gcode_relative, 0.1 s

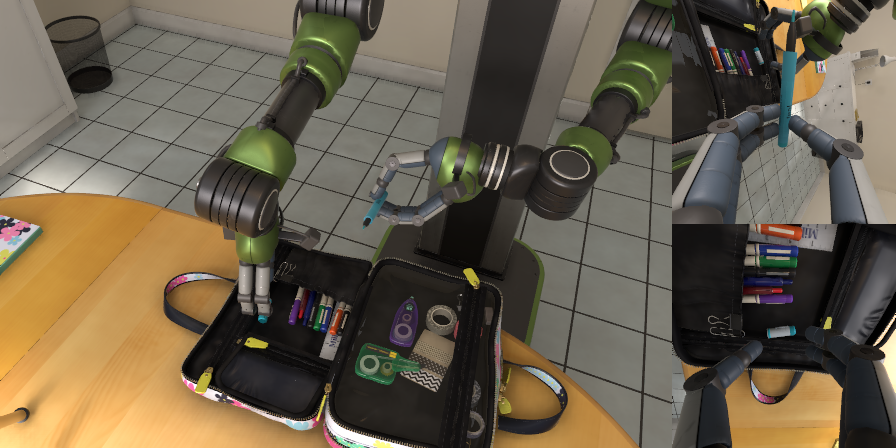R 596 -216 75, 11 2 -99, 94 32 11, 47, tips 0 -33 145, 12 31 147, -12 32 147. L 453 -86 182, 31 -78 -54, -24 -61 75, 6, tips 0 12 144, 12 -11 146, -12 -11 146. Camera 991 77 715, -63 -28 -72, -40 92 0

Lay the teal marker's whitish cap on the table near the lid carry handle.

T1 G91 G1 X0.0 Y0.8 Z0.0 A-0.1 B0.3 C0.6 S47.6
T2 G91 G1 X0.3 Y0.4 Z-0.1 A0.0 B0.0 C0.0 S0.0
